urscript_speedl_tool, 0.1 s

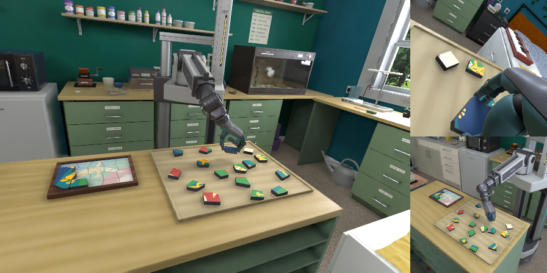R 155 419 906, -1 100 1, 100 1 2, 53, tips 15 13 122, 24 81 123, 6 79 123, -8 28 65, -17 31 56. Base. Camera 490, 4 38 92, 100 -9 0

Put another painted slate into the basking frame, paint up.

speedl(in_tool([-0.128, -0.098, 0.002, -0.01, 0.03, 0.73]), a=5)
rq_move(152)
set_thumb([0.000, 0.000, 0.000])
set_index([0.000, 0.000, 0.000])
set_middle([0.000, 0.000, 0.000])
set_ring([0.000, 0.000, 0.000])
set_little([0.000, 0.000, 0.000])
set_base([0.000, 0.000, 0.00])
